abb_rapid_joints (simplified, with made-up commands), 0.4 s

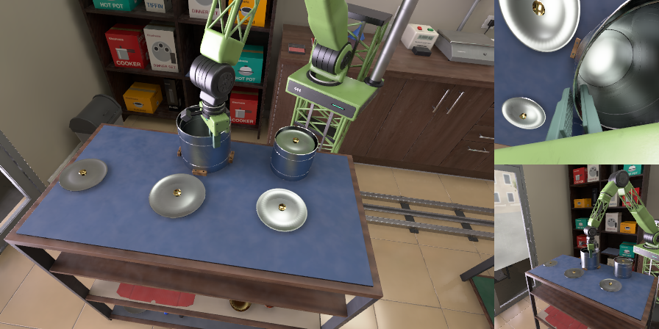R joints 4 36 116 0 28 20, 757 -49 1036, 0 0 -100, -40 -92 0, 14. Torso joints 755. Base. Camera 1205 392 1610, -57 -39 -72, -62 78 6
MoveAbsJ [4.0,36.2,116.3,-0.4,27.5,19.7], v10, fine, tool0;
g_MoveTo 14.3;
Set_torso [755.1];
Set_base [0.0,0.0,0.0];

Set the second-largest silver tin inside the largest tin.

MoveAbsJ [4.8,32.5,115.0,-0.3,32.5,18.9], v150, fine, tool0;
Set_base [0.1,-0.1,0.0];
